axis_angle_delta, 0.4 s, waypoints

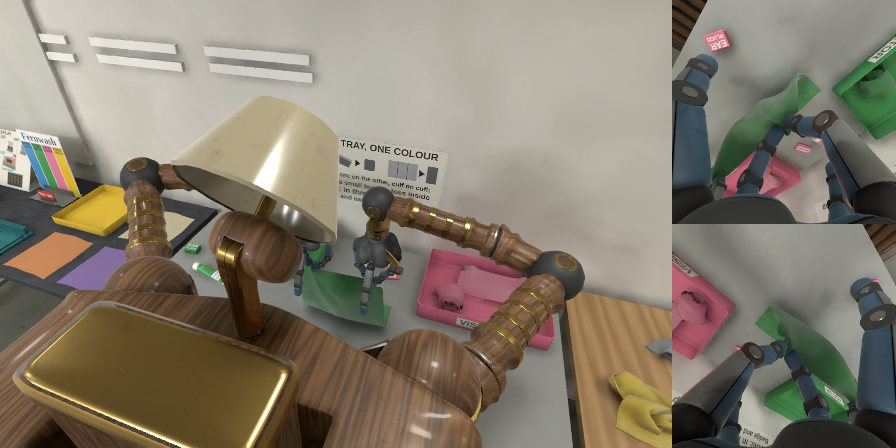R 567 -57 1097, 10 0 -99, 2 100 0, 1, tips 0 -7 180, 116 0 177, 0 14 180, -116 0 177. L 567 140 1099, 10 0 -99, 1 100 0, 3, tips 0 12 177, 115 0 177, 3 -10 177, -116 0 177. Base. Camera -249 -229 1908, 75 27 -60, 34 -94 -1

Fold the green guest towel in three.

right position: -3.2 0.0 -2.1; rotation: 0.00 1.00 0.07 1.6; gripper: 0.0; thumb: 0.0 1.9 -1.2; index: 0.0 0.0 0.0; middle: 0.0 -2.6 -1.7
left position: -3.1 0.0 -2.2; rotation: -0.03 1.00 0.00 1.5; gripper: 0.0; thumb: 0.0 -1.3 -0.8; index: 0.0 0.0 0.0; middle: -0.3 1.9 -1.2; ring: -0.1 0.0 0.0
base: 0.0 0.0 0.0
